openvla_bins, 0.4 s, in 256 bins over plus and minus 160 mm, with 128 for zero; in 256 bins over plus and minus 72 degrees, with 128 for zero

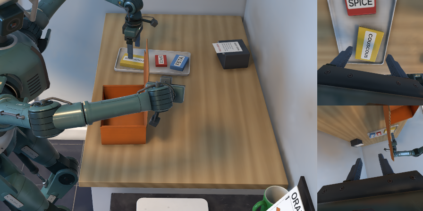R 31 -56 1473, 13 -18 98, -99 -11 11, 44. L -104 -237 2024, -2 78 62, -25 60 -76, 90. Base. Camera 1187, 3 -77 -64

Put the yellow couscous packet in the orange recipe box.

128 128 128 128 128 128 102 126 157 159 131 128 127 209 128 128 128
